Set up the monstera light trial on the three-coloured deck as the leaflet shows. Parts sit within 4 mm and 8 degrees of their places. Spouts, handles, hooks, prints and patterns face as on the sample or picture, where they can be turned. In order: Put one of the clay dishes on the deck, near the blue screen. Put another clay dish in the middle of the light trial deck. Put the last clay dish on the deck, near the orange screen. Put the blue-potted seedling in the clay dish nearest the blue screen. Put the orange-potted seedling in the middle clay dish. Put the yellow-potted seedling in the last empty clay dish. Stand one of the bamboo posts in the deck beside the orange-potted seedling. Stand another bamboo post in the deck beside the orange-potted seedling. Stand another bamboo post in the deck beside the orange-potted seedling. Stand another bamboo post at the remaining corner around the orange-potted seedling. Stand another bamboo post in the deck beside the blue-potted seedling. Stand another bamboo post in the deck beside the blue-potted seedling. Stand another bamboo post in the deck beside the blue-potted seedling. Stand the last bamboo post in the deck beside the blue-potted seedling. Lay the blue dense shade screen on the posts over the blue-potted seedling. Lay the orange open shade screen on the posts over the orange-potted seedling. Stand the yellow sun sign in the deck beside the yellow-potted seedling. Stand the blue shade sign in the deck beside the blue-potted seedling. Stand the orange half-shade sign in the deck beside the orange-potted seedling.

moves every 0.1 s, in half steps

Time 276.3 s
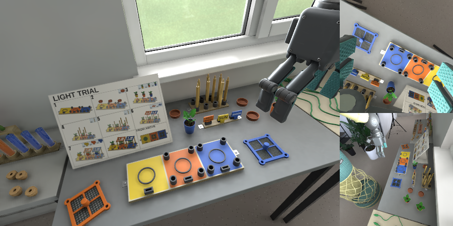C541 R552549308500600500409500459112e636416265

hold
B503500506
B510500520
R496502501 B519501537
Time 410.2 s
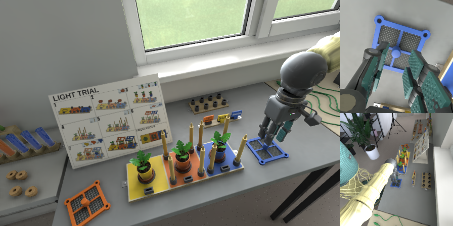C541 R575609339500600499403500476033e685505359

R500500500500500500500
hold
R499500498
R499514498
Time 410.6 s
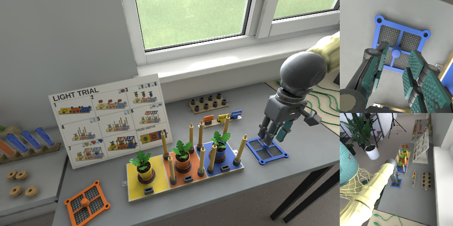C541 R575609339500600499403500476033e684505359

R500530500
R498542501
R500544500500498500500e490522507
R500540500
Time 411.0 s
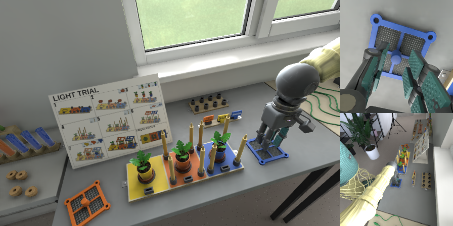C541 R575617339501600499403500476033e682508361

R499530498
R499514498
hold
hold
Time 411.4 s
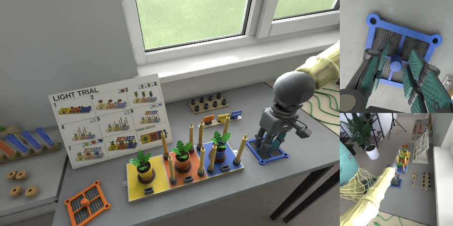C541 R575621339500600499403500476033e680510361

R500500500
hold
hold
R499498498500500500478
hold
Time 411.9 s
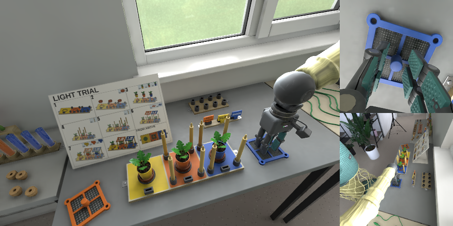C541 R575621339500600499403500476027e680510361

hold
R500500500
R500492500
R500476500
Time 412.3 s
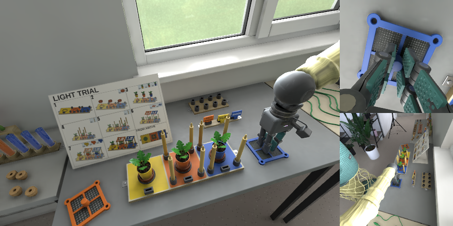C541 R575620339500600499403500476013e681510361

R497450499
R494424499e515472490
R488406496e517468489
R482400495e505462489
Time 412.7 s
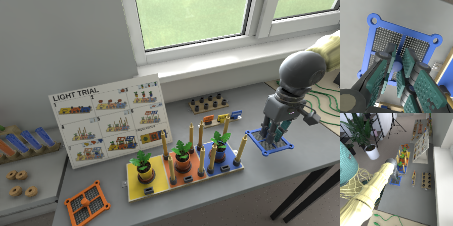C541 R574605339500600500403500476013e684504359

R472402494e494454492
R461402495e479452494
R448412491e460456498
R436420490e445456500
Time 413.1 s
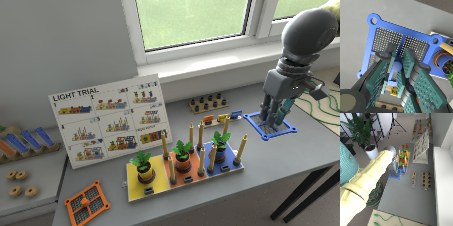C541 R566585338500600499403500476013e680494358

R426430489e432458502
R415442487e417460502
R409456486e407466501
R404468485e402472500
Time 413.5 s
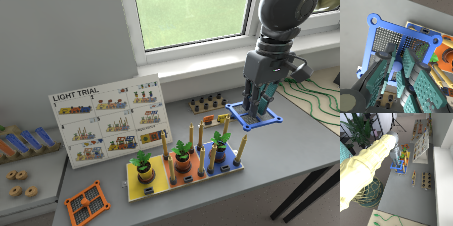C541 R548572335501600499403501475013e663485358

R409492486e405486501
R422524487e416504503
R447542492e438514505
R476540497e470516505
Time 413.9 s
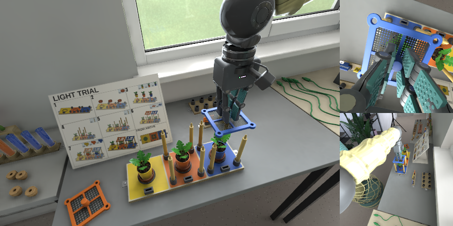C541 R533573332501600499403501476013e644484358

R494528499
hold
hold
hold
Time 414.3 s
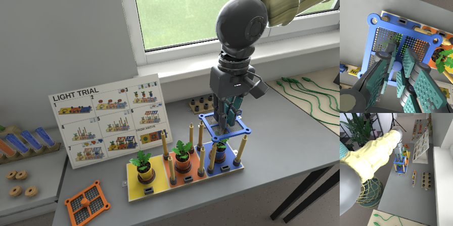C541 R531578332501600499403500476013e643486359

R502508499
R500516500
R500518500
R500514500
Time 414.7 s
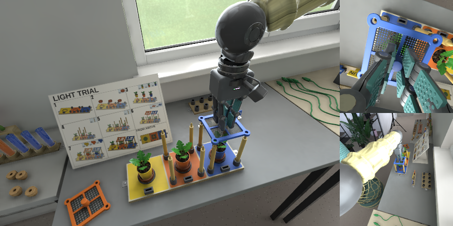C541 R531581332500600499403500476013e642487359

R502508499
hold
hold
R499506498
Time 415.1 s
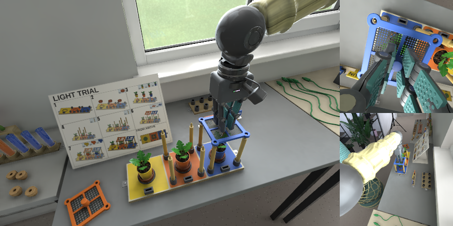C541 R531582332500600499403500476013e642487359

R499510498
R500512500
R500510500
hold
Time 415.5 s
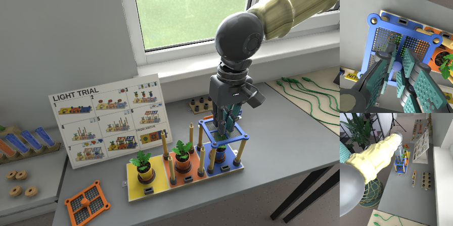C541 R531584332501600499403500476013e642488360

hold
hold
R500500500500500500519
hold
hold
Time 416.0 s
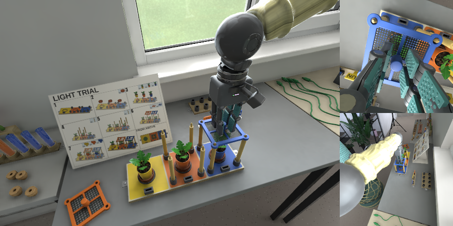C541 R531584332500600499403500476023e642488360

hold
R499490498e503502501
R499472498e506494498
R488450496500498500500e497478492
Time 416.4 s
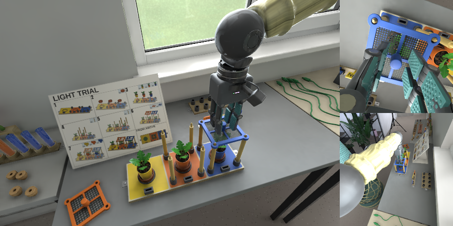C541 R531582332500600499403500476032e642488359

R463430488e475470488
R434442479502498499500e442474485
R409472471502496499500e411486485
R395502469500496500500e395500483
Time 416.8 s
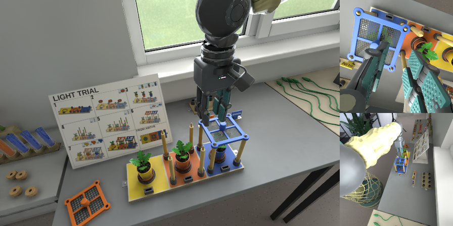C541 R518571328501600500404501473032e631483356

R394518467500496500500e391510481
R397526467e392518478
R399532466501496502500e398522476
R399538466e400524472
